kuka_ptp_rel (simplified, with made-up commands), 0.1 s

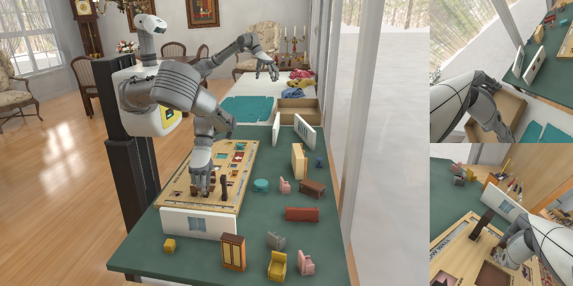R joints 95 66 -115 136 -103 94 -2, 358 -329 46, -1 -2 -100, -2 -100 2, 6, tips 16 34 134, 17 64 135, 7 49 68, -11 46 60. L joints -6 81 34 115 99 -83 -8, 473 541 236, 0 0 -100, -87 50 0, 104, tips 9 10 133, 25 -112 135, 7 -113 135, -11 -113 131. Torso joints 638. Base. Camera 645 -1125 596, -26 87 -41, 96 25 -8

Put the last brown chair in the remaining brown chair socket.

R: GRIP(0.0)
